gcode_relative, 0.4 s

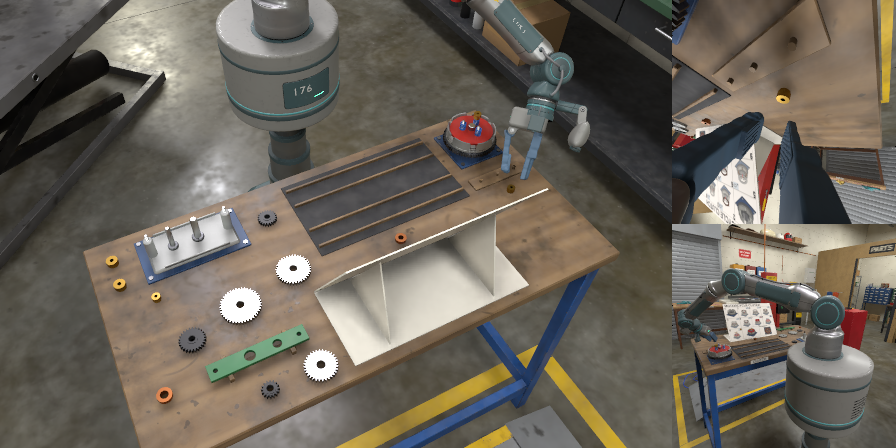R 742 256 60, 44 -57 -69, 79 61 0, 27. Base. Camera 1384 -624 1084, -55 32 -77, 52 86 -1

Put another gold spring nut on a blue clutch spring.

G91 G1 X2.2 Y-1.9 Z-8.5
